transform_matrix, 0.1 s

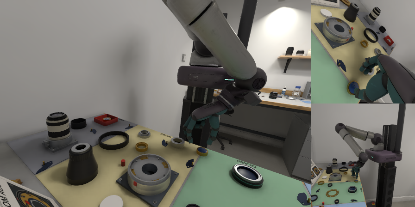R 281 10 52, 0 0 -100, 10 -100 0, 45, tips 15 17 124, 24 77 126, 7 77 126, -10 40 66, -21 39 59. Base. Camera 727 -28 281, -93 -26 -26, -28 96 6
matrix: 0.995 0.096 -0.002 0.281 0.096 -0.995 -0.005 0.010 -0.002 0.005 -1.000 0.052; gripper: 0.045; thumb: 0.015 0.017 0.124; index: 0.024 0.077 0.126; middle: 0.007 0.077 0.126; ring: -0.010 0.040 0.066; little: -0.021 0.039 0.059
base: 0.000 0.000 0.000

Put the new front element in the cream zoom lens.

matrix: 0.996 0.092 -0.003 0.276 0.092 -0.996 -0.005 0.020 -0.003 0.005 -1.000 0.038; middle: 0.006 0.076 0.126; ring: -0.010 0.040 0.065
